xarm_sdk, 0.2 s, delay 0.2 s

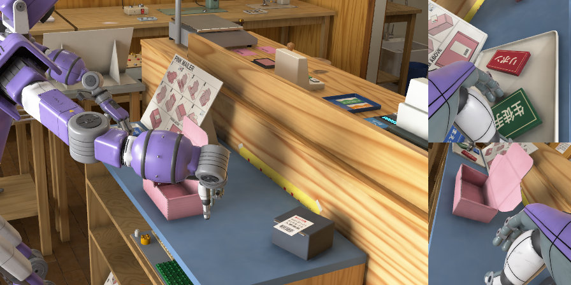R 429 -546 928, 7 12 -99, 47 87 14, 40, tips 15 20 124, 24 74 125, 7 75 125, -10 40 66. L 441 260 818, 1 0 -100, -62 78 -1, 69, tips 15 -5 124, 24 -89 125, 6 -89 125, -10 -40 66. Base. Camera -177 -1813 1670, 41 83 -37, 90 -43 3
right.set_servo_cartesian([429.0, -545.6, 927.7, 171.9, 0.1, 151.4])
right.set_gripper_position(354)
right.move_thumb(15.2, 19.5, 124.0)
right.move_index(24.0, 74.4, 125.5)
right.move_middle(6.6, 74.5, 125.2)
right.move_ring(-10.0, 40.1, 66.2)
left.set_servo_cartesian([441.1, 259.8, 818.0, -179.6, 0.3, -141.7])
left.set_gripper_position(612)
left.move_thumb(14.9, -4.6, 124.3)
left.move_index(23.8, -88.6, 125.0)
left.move_middle(6.2, -88.8, 125.0)
left.move_ring(-9.7, -40.3, 66.4)
base.move(0.0, 0.0, 0.0)

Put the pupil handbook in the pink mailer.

right.set_servo_cartesian([429.4, -545.3, 927.6, 172.0, 0.1, 151.4])
right.set_gripper_position(350)
right.move_thumb(15.3, 19.4, 124.0)
right.move_index(24.0, 73.8, 125.4)
right.move_ring(-10.0, 40.8, 66.2)
left.set_servo_cartesian([440.0, 259.9, 814.9, -180.0, 0.1, -141.7])
left.set_gripper_position(512)
left.move_thumb(14.9, -9.6, 124.3)
left.move_index(23.7, -80.3, 125.0)
left.move_middle(6.3, -83.8, 125.0)
left.move_ring(-9.7, -40.0, 66.8)
base.move(0.0, -0.2, 0.0)
